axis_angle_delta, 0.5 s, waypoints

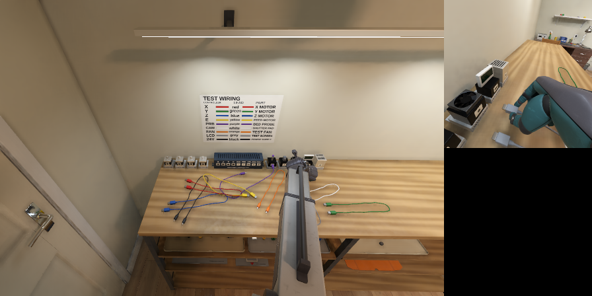R 622 -518 897, 48 -17 -86, -34 -94 0, 0, tips 15 36 122, 16 62 122, 7 32 73, -8 28 67, -17 31 58. Base. Camera 35 144 1704, 74 -23 -64, -30 -95 0

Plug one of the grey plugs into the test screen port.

position: 0.1 0.0 1.0; rotation: -0.63 0.11 0.77 0.4; gripper: 0.0; thumb: 0.1 0.9 -0.3; index: 0.1 -0.7 -0.2; middle: 0.0 0.1 -0.2; ring: 0.0 0.0 -0.3; little: 0.0 0.0 0.1
base: 0.0 0.0 0.0
